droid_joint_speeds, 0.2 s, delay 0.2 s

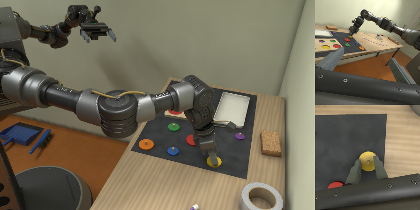R joints 87 56 -85 63 -75 -14 -55, 622 -592 23, 29 -17 -94, -52 -86 0, 30. L joints 47 35 -26 123 -55 15 -94, 451 53 232, 1 -100 -10, -99 -3 16, 110. Torso joints 615. Camera 110 -1174 778, 37 73 -58, 90 -44 1

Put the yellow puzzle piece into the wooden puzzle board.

[-0.01, 0.01, 0.01, 0.01, 0.00, 0.00, 0.01, 1.00, 0.00, 0.00, 0.00, 0.00, 0.00, 0.00, 0.00, 0.00, 0.000]
